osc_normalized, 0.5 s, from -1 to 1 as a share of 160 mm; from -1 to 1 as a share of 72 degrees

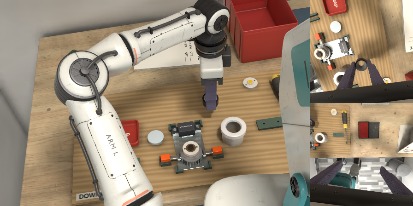R 326 -181 262, 0 0 -100, 0 -100 0, 128. L 479 143 73, -1 0 -100, 100 3 -1, 38. Camera -187 160 871, 63 12 -77, 5 -99 -11

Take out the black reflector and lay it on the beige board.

[0.000, 0.000, 0.000, 0.000, 0.000, 0.000, -1.00, 0.006, -0.002, -0.141, 0.000, 0.000, 0.000, 1.00]
